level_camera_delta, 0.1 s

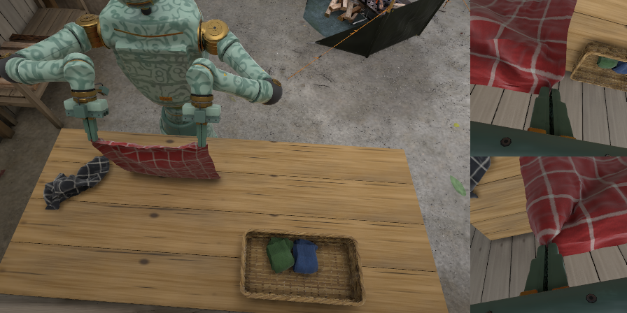R -451 733 467, -4 81 -58, 100 1 -5, 2. L -98 731 447, -4 78 -62, 100 0 -6, 2. Base. Camera 1900, 1 88 48, 100 -1 0

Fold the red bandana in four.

R516482493493500500498 L517482493494500501498 B500500500
